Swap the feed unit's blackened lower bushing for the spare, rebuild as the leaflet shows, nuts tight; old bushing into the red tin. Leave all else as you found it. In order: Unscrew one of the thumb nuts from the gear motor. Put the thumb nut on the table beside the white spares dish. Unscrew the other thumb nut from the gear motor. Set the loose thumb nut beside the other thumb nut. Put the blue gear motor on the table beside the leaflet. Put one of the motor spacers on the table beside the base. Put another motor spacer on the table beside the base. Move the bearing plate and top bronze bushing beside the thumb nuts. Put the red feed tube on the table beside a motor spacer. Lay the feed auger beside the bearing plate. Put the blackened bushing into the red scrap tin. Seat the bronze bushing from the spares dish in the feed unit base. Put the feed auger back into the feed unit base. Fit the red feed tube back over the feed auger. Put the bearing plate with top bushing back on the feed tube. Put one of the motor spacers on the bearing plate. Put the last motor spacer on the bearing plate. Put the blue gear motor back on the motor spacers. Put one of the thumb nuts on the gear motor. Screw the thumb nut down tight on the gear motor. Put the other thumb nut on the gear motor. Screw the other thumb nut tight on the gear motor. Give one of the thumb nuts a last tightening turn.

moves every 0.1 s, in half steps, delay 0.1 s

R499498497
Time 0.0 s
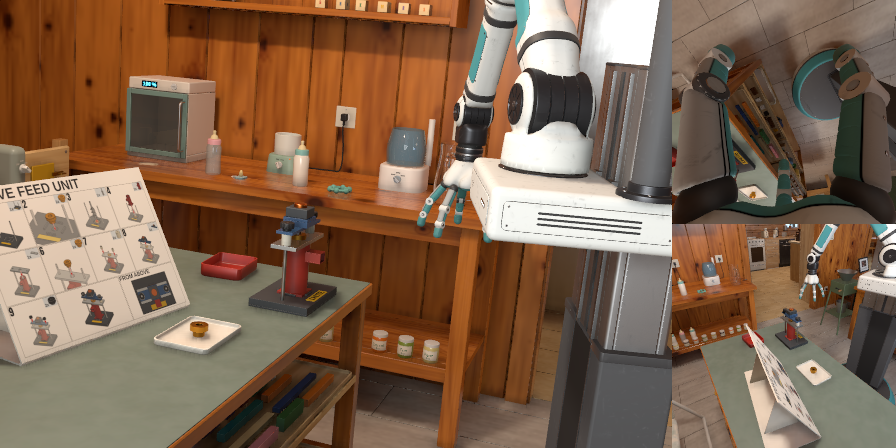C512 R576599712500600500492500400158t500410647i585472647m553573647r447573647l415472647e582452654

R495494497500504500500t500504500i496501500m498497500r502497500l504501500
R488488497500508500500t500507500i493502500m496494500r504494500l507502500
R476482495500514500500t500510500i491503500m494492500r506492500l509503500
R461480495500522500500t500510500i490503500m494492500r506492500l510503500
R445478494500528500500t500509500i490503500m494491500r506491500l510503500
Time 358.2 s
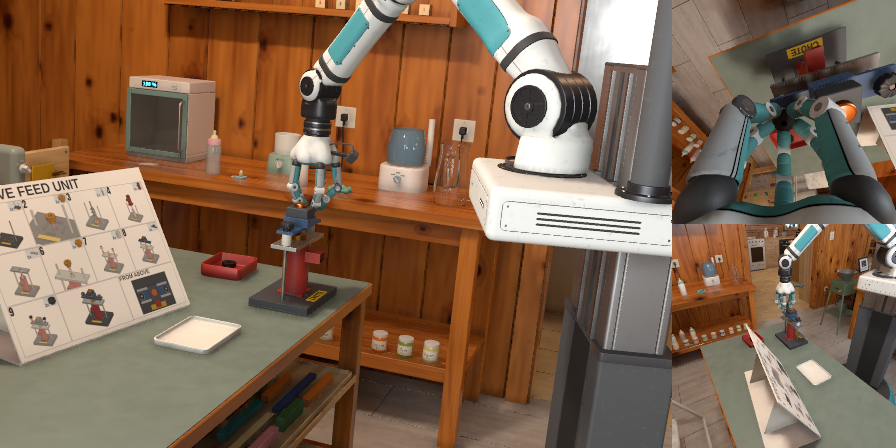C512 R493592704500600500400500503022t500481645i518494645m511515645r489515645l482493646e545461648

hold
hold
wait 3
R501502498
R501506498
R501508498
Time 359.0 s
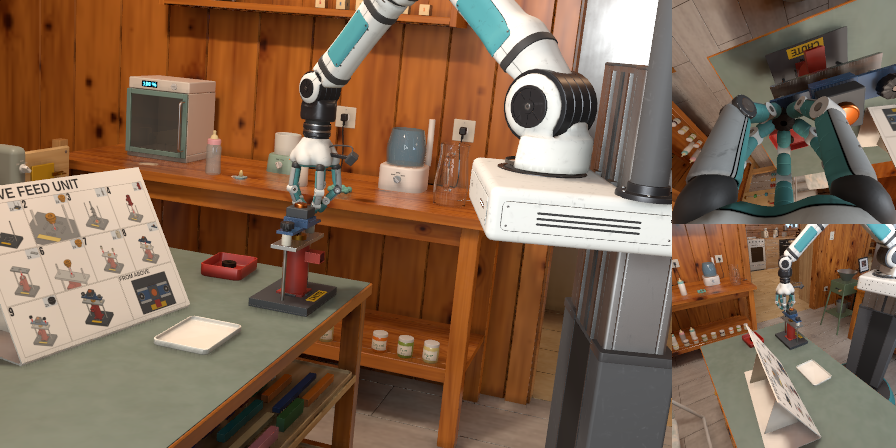C512 R493592704500600500400500503022t500481645i518494645m511515645r489515645l482493646e544462648

R501506498t500510494i485505491m493488492r507486491l515507491
Rt500504499i495502498m497496498r503495498l505502498
Rt500500499i500501500m500501500r500501500l500501500
Rt500499500i501500500m500501500l499500500
Rm501501500r500501500
Rr500501500
Rt500499500i501500500m501502500r499502500l499500500
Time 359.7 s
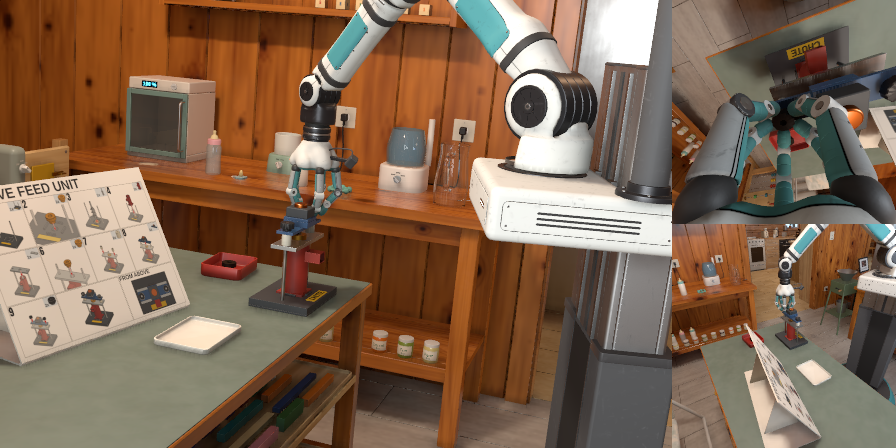C512 R493594704500600500400500503028t500477646i521493646m513517646r487518646l479492646e544462648

Rt500499499i501500499l499500499
Rt500499499m501501500l499500499
Ri502500499
Ri502500500
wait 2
R504480497i502500501
R504468497500496500500t500499502i505499502m500500501r500500501l499500501
R504474497500468500500t500502502i503499502m498498501r502497501l502501501
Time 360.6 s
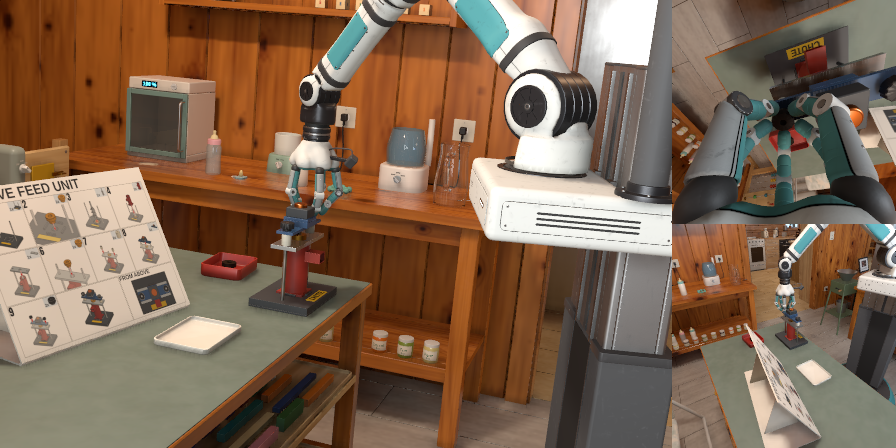C512 R493591704500600500400500502030t500477645i522493645m513518646r487519646l478492645e545461647

R503490499500438500500t500506501m498497501
R502498501500424500500t500505500m497496500r503496500l504502500
R503498499500422500500t500506500m497496500r503496500l504502500
R503498499502422501500t500503500l504502500
R501498498502428501500t500503499i494502498m497496498r503496498l504501498
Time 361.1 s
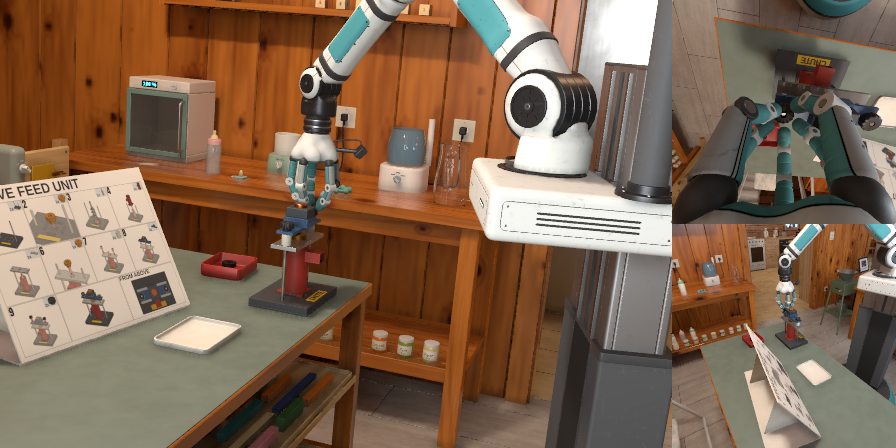C512 R493590704500600500420500440018t500483647i525492647m510514647r490514647l482494647e546460647

R501506498500454500500t500509495i484505493m492489492r508488492l513504493
R501512498500490500500t500501500i497501500m500501500r500500499l501500500
R503510499500542500500t500498501i498501501m502503502r498502502l499500502
R504504497500584500500i501500503
R504504497500604500500i499501502
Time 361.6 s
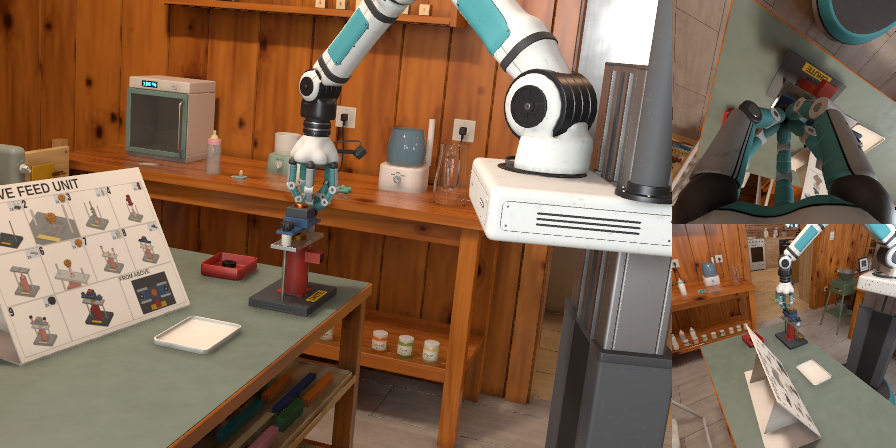C512 R493591705500600500420500441010t500487645i518494646m508510645r492511645l487496645e545461648

R504506497500608500500t500501500i496501498m498498499r501498499l503500499
R504506497498610499500t500507497i490503494m493492495r506492495l510502495
R504506497497610501500t500508496i489504492m492491493r507490493l512503493
R502504496499610502500t500504498i492503495m495494496r504494496l507502496
R501502498500608500500t500501500i496503497m498500499r501498498l503501498
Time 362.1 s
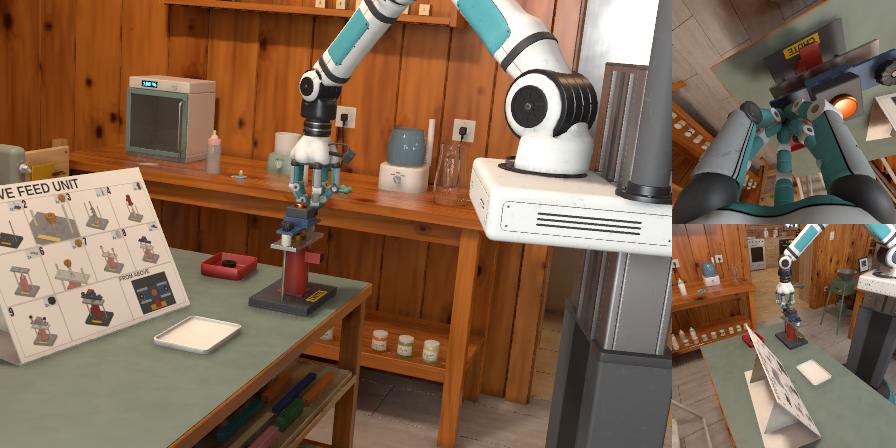C512 R494591704500600500406500535002t500491643i514494645m506505643r495508644l490497644e545461648

R500502500500608500500t500498501i499502499m499502501r500499500l501500500
R502502501500610500500t500497502i500501500m500503502r499501501l499499501
R503502499500610500500t500497502i502501501m500504502r499501501l498499501
R504502497500608500500t500497502i502500501m500503501r498501501l498499501
R504504497500608500500t500497502m501504501r498501501
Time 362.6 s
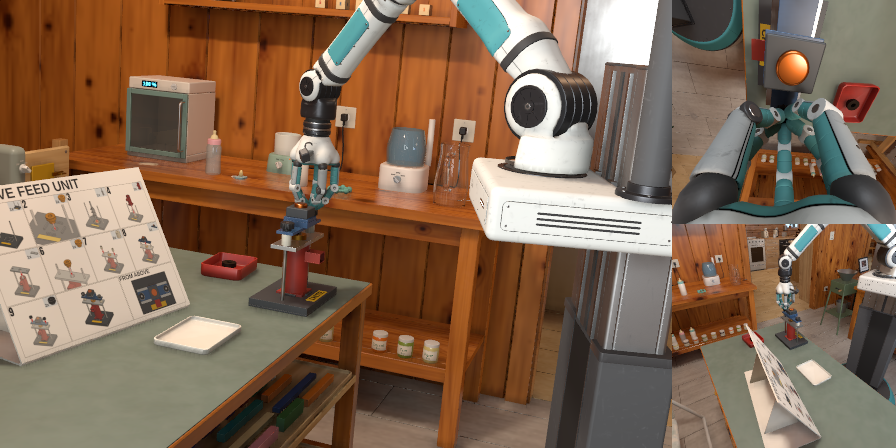C512 R493591705500600500478500598007t500489644i515495645m507508645r494510645l488497645e545461648

R504504497499608502500t500497501r498501501l499499501
R502504496499610502500
R502504496498610499500t500497501l499499501
R502504496498608499500t500499501i499501500m499500500r499499500l501499500
R503504495500608500500t500502499i496502498m497497498r501496498l504501498
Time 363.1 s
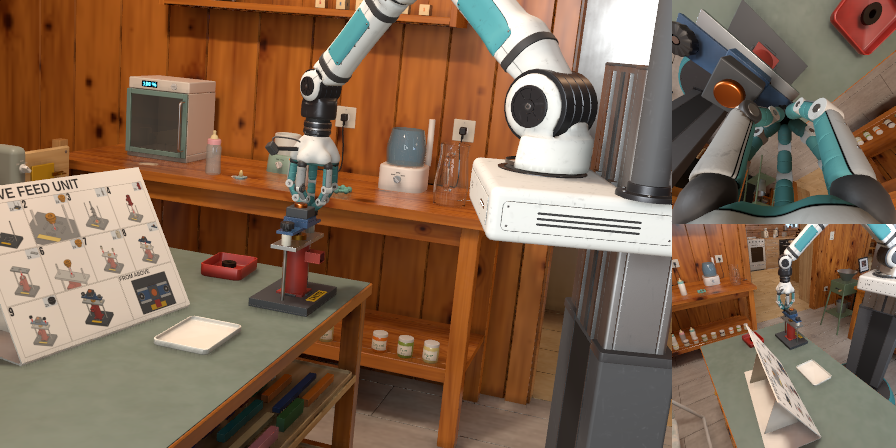C512 R493591705500600500570500572010t500487645i516494646m508510645r493511645l487497645e545461648

R503504495500610500500t500503499i494502497m496495497r503494497l506501497
R502504496500610500500t500502499m497497498r502496498l504501498
R504502497500608500500t500501500i498501499l502500499
R505502498500608500500t500499501i499501499m499500500r500499500l501500500
R505502498498604499500t500498501i501501500m499501501r499500501l499499501
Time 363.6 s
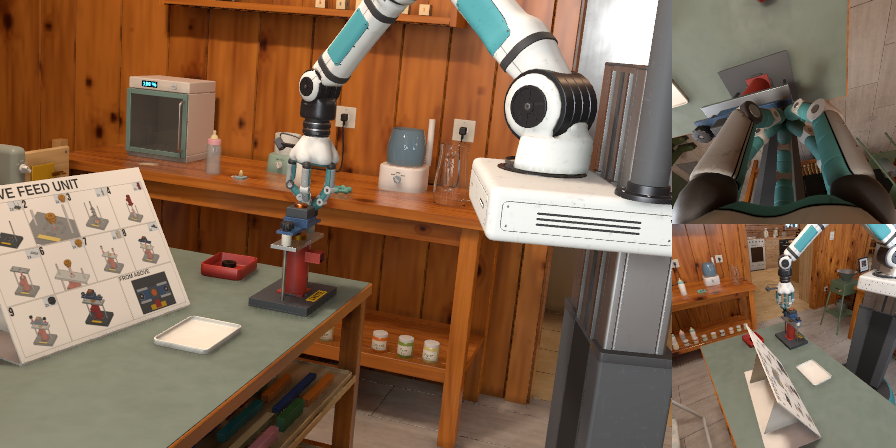C512 R493591705500600500598500481005t500489644i515494645m507508644r494509644l489497644e545461648

R504502497498570499500m500502501r499501501
R504504497500528500500i501501501m500502501l498499501
Rt500498502r499501501
Rt500497502i501500501m501503501r498502501
R504502497l498499501
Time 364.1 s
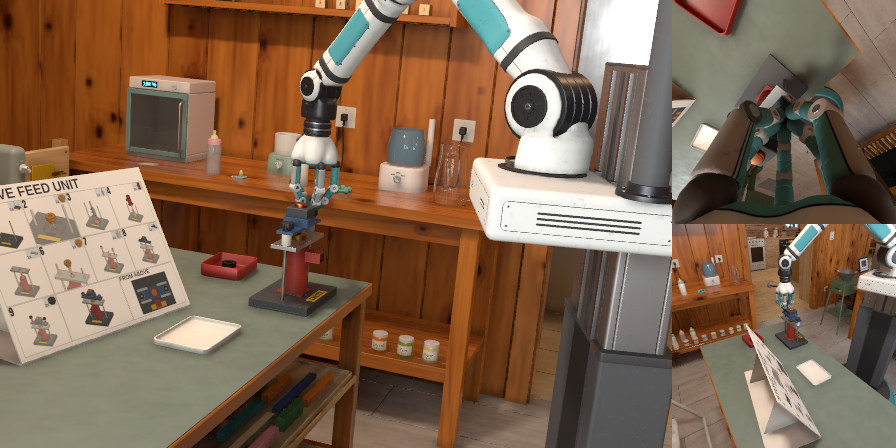C512 R493591705499600500583501444008t500488645i516495646m508509645r493510645l488496645e545461648

R504498497
R504490497500496500500t500497501
R502490496500462500500
R502492496500420500500t500498500i499500500m501502501r498502501l498499501
R503496499500400500500i499500501
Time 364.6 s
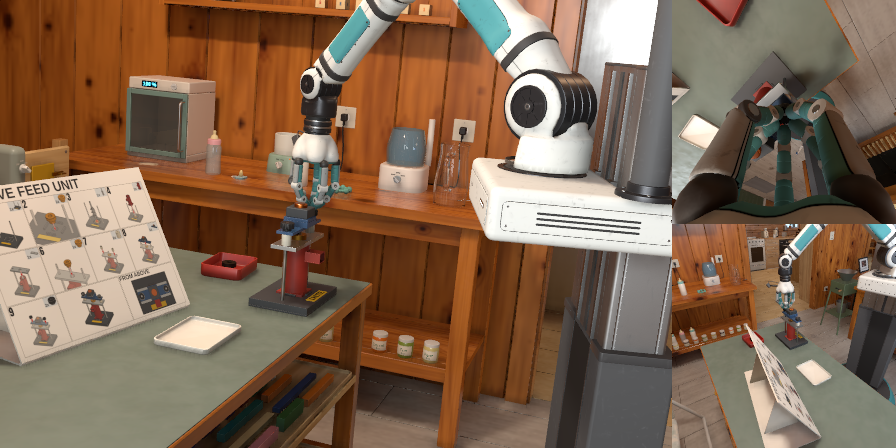C512 R493590704500600500595500470013t500485646i516495646m509511646r492512646l486496646e545460647

R503498499500430500500t500499501
hold
hold
R503498499500500500500
hold
R503498499500496500500
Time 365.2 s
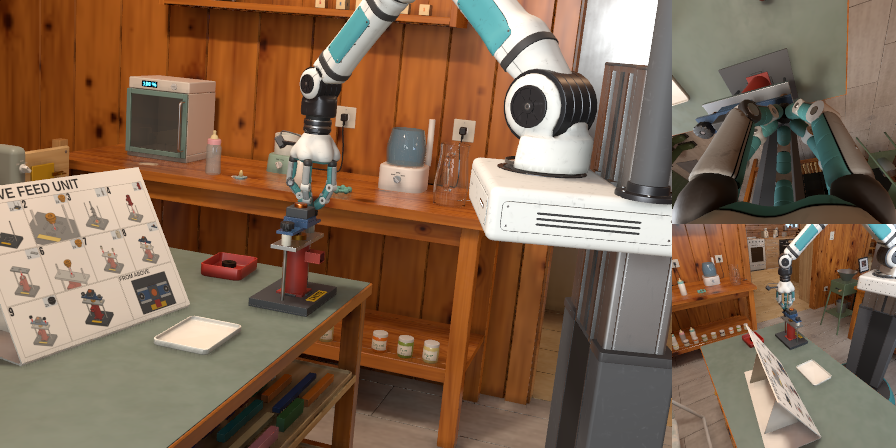C512 R494590704500600500600500501016t500484647i516495647m509512646r490513646l485495646e545461647

R503496499502476501500
R501496498502450501500
R501498498500422500500
R501500498500404500500
R503498499500396500500
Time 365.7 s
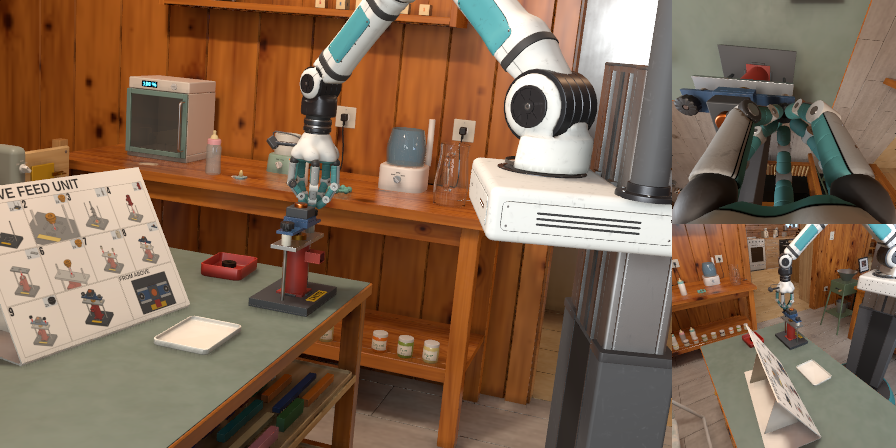C512 R493590704500600500585500552016t500484647i515495647m509512646r490513646l485495646e545460647

R503498499500394500500
R503498499500392500500
R501498498500392500500
R501498498500394500500
R501498498500394500500
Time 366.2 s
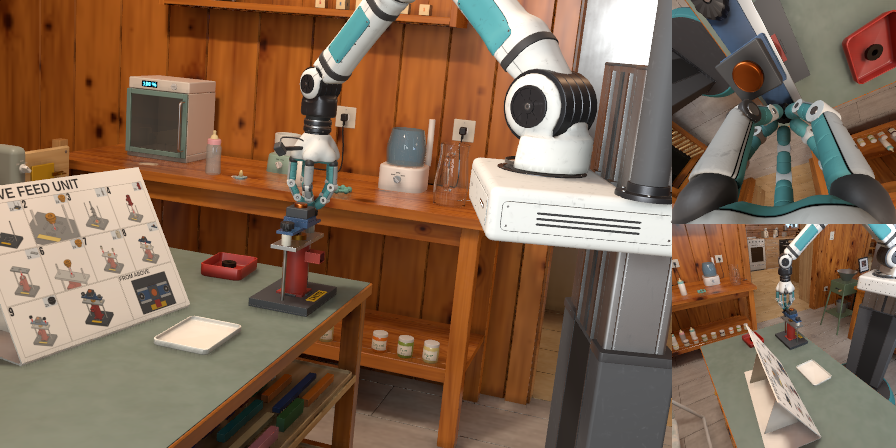C512 R493590704500600500493500600016t500484647i515495647m509512646r490513646l485495646e545460647

R503498499500394500500
R503498499500394500500
R504498497500394500500
R502498496500392500500
R501498498500392500500
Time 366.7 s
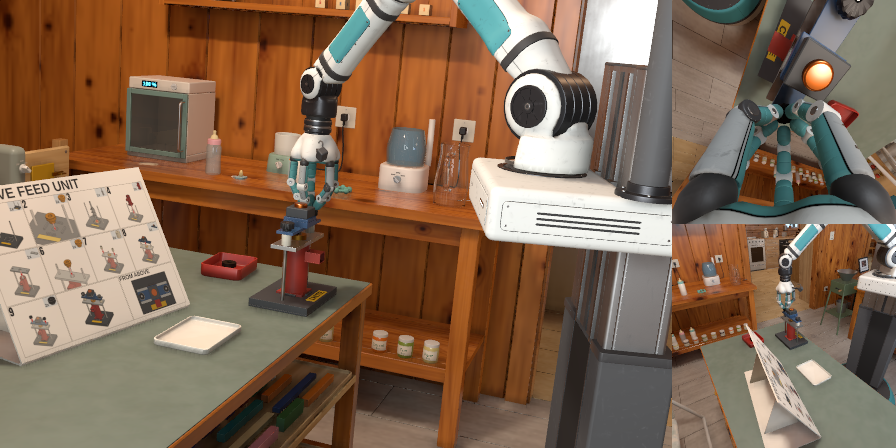C512 R493590704500600500412500548016t500484647i515495647m509512646r490513646l485495646e546460647

R501498498500394500500
R503498499500394500500
R503498499500394500500
R503498499500394500500
R501498498500394500500
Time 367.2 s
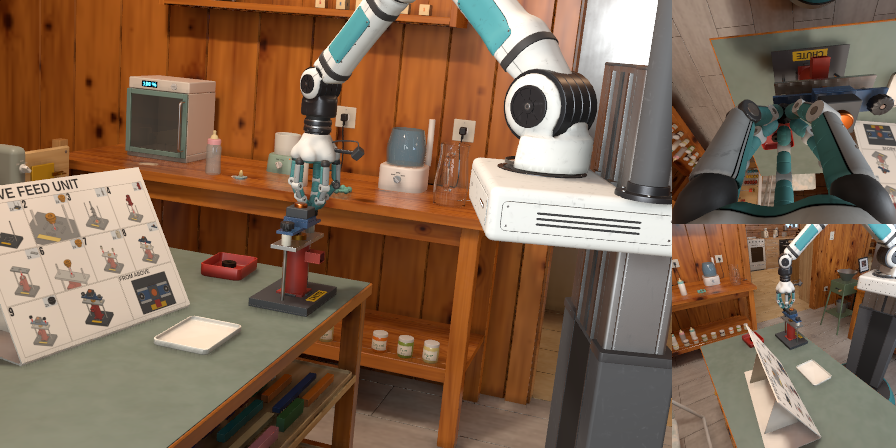C512 R494590704500600500408500462016t500484647i515495647m509512646r490513646l485495646e545461647

R501498498502402501500
R501506498502442501500
R503512499500490500500
R503510499500546500500
R504506497500588500500
